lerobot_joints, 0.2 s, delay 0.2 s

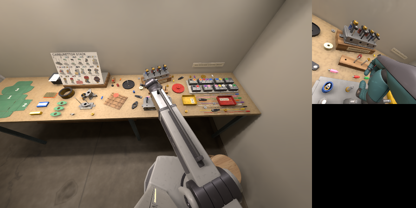R joints -42 88 115 -27 -64 51, 597 410 983, -3 0 -100, 100 -4 -3, 4, tips 18 31 104, 18 64 105, 7 36 87, -8 31 79, -18 32 70. Torso joints 709. Base. Camera 21 197 1678, 54 19 -82, 34 -94 0
{"j1.pos": -41.9, "j2.pos": 87.8, "j3.pos": 114.8, "j4.pos": -26.6, "j5.pos": -63.6, "j6.pos": 51.2, "grip.pos": 4, "thumb_x.pos": 17.8, "thumb_y.pos": 31.4, "thumb_z.pos": 104.0, "index_x.pos": 18.0, "index_y.pos": 64.1, "index_z.pos": 104.8, "middle_x.pos": 6.5, "middle_y.pos": 35.8, "middle_z.pos": 86.7, "ring_x.pos": -8.3, "ring_y.pos": 30.9, "ring_z.pos": 78.5, "little_x.pos": -18.3, "little_y.pos": 32.3, "little_z.pos": 70.5, "t1.pos": 708.9, "forward.pos": 0.0, "left.pos": 0.0, "turn_left.pos": 0.0}

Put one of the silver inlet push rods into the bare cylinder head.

{"j1.pos": -34.2, "j2.pos": 87.2, "j3.pos": 179.4, "j4.pos": -7.8, "j5.pos": -51.7, "j6.pos": 13.9, "grip.pos": 3, "thumb_x.pos": 17.8, "thumb_y.pos": 30.7, "thumb_z.pos": 104.0, "index_x.pos": 18.1, "index_y.pos": 64.9, "index_z.pos": 104.5, "middle_x.pos": 6.5, "middle_y.pos": 36.0, "middle_z.pos": 87.0, "ring_x.pos": -8.3, "ring_y.pos": 30.8, "ring_z.pos": 78.4, "little_x.pos": -18.1, "little_y.pos": 32.5, "little_z.pos": 70.8, "t1.pos": 708.9, "forward.pos": 0.0, "left.pos": 0.0, "turn_left.pos": 0.0}
